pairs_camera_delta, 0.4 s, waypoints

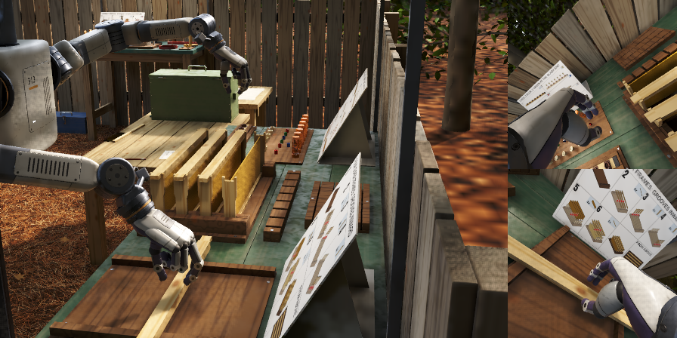R -150 203 1185, 1 95 30, 98 5 -17, 34, tips 15 22 124, 23 71 125, 7 72 125, -10 40 66, -21 39 59. L -61 -253 1973, 0 95 31, -98 -5 17, 21, tips 15 -29 125, 24 -65 125, 7 -65 125, -10 -40 65, -21 -39 60. Base. Camera 603, 0 -95 -30

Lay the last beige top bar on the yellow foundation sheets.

R: position x=+2 y=+22 z=+8 thumb thumb_x=-1 thumb_y=+0 thumb_z=+0 index index_x=+0 index_y=+1 index_z=+0 middle middle_x=+0 middle_y=+1 middle_z=+0 ring ring_x=+0 ring_y=+0 ring_z=+0 little little_x=+0 little_y=+0 little_z=-1 | L: position x=+0 y=+0 z=+0 grip=-1 thumb thumb_x=+0 thumb_y=+0 thumb_z=+0 index index_x=+0 index_y=+0 index_z=+0 ring ring_x=+0 ring_y=+0 ring_z=-1 little little_x=+1 little_y=+0 little_z=-1 | base forward=+0 left=+0 turn_left=+0.0
